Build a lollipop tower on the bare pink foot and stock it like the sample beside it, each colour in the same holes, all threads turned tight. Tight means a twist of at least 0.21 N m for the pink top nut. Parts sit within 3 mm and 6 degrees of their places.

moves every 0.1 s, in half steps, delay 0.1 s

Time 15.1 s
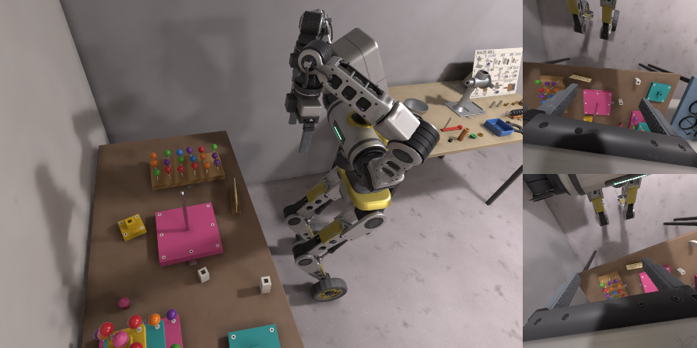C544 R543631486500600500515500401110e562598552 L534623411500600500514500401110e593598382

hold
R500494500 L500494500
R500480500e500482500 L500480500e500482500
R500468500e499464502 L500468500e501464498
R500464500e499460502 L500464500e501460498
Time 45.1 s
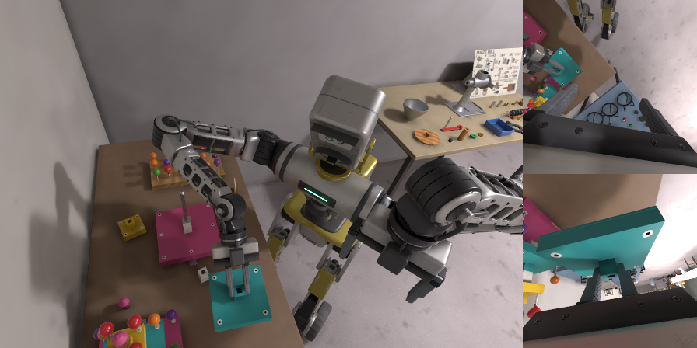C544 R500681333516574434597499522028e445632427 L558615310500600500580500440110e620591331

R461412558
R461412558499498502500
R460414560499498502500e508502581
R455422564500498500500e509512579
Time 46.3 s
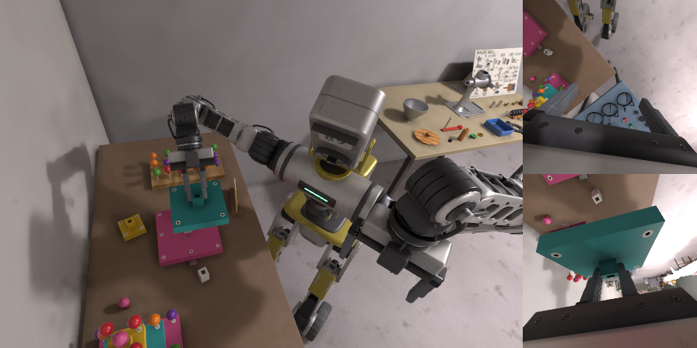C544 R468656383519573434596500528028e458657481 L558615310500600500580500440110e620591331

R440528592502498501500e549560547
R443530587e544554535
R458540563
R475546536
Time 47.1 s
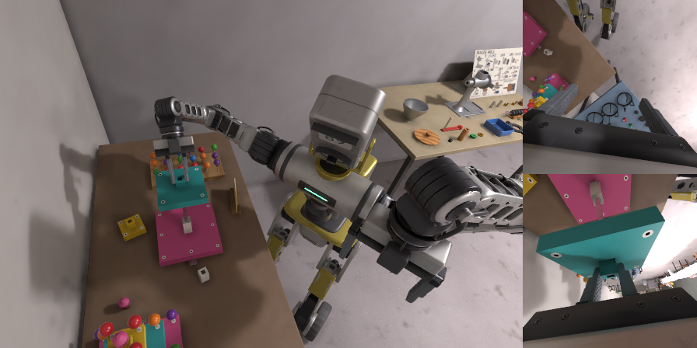C544 R454668404521573435596499529028e471670491 L558615310500600500580500440110e620591331

hold
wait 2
R499510502
R499520502
R501524503
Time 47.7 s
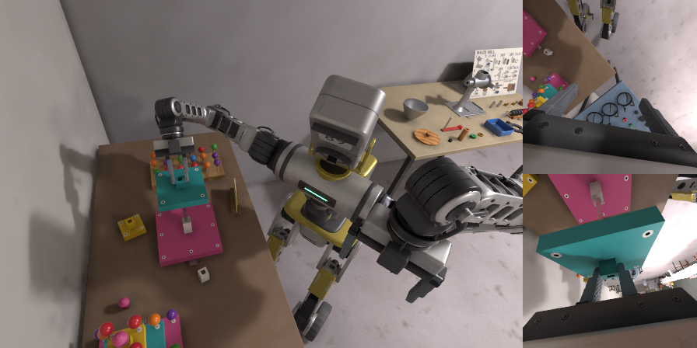C544 R453670404520573435596499529028e472670492 L558615310500600500580500440110e620591331

R501524503
R500530500
R500538500
R502556501e522520509
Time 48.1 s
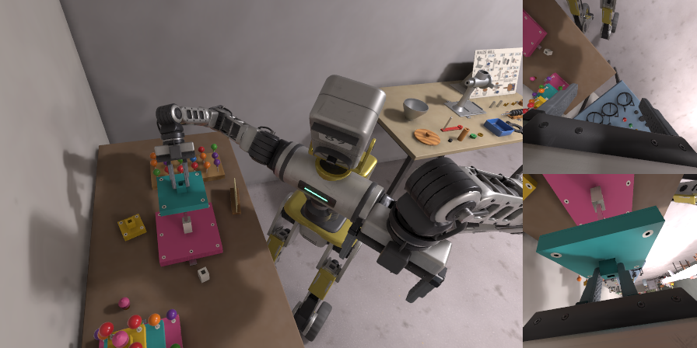C544 R453676404520573435596500529028e475672494 L558615310500600500580500440110e620591331

R500572500e529524511
R500580500e530520512
R501580503e530514512
R501578503e527512510
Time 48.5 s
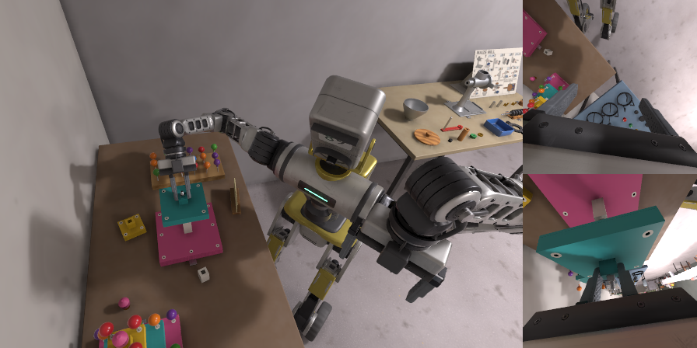C544 R454692404520573435596499529028e482677496 L558615310500600500580500440110e620591331

R502572501e518508504
R502554501
R501534503
R501514503
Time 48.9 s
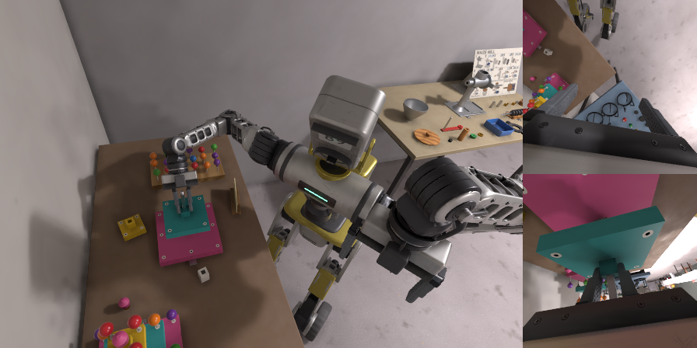C544 R454706404520573435596500529028e485678497 L558615310500600500580500440110e620591331

hold
R500500500
hold
R500502500500498500518
hold
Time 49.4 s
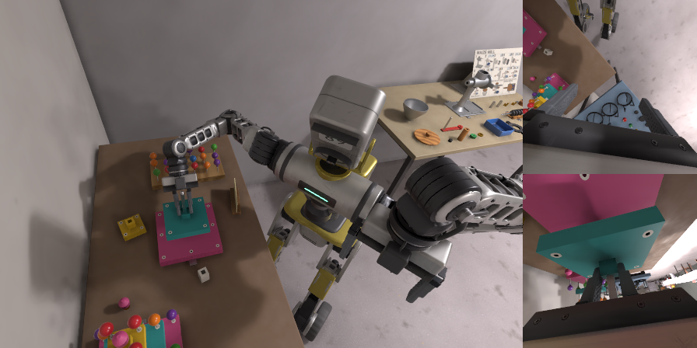C544 R454707404520573435596500529028e485678497 L558615310500600500580500440110e620591331

hold
hold
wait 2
R494474520
R487446539
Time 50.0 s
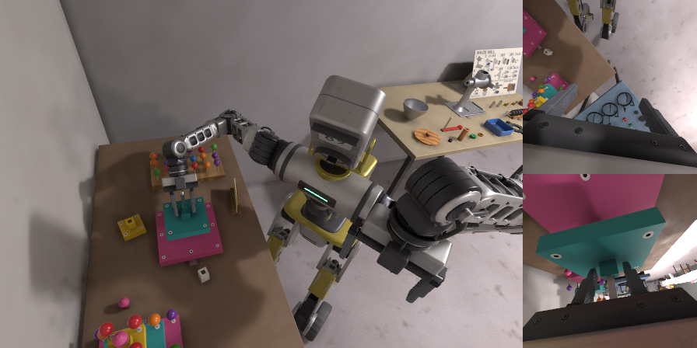C544 R453707405521573435595500530046e486678498 L558615310500600500580500440110e620591331

R486424545e504504500
R487410539e492498497
R492402524e473486490
R497396508e459476486
